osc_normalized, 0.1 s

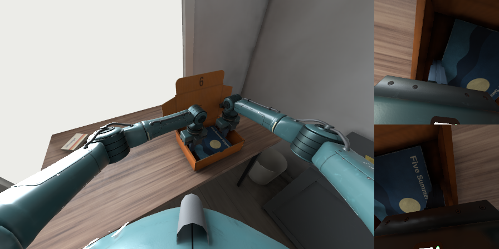R 606 -181 32, 4 -1 -100, 47 -88 3, 0. L 513 -10 29, 0 7 -100, 48 -87 -6, 0. Base. Camera 113 2 547, 74 2 -67, 3 -100 0

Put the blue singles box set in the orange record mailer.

[0.011, -0.017, -0.011, 0.000, 0.000, 0.000, 1.00, -0.011, 0.017, -0.012, 0.000, 0.000, 0.000, 1.00, 0.000, 0.000, 0.000]
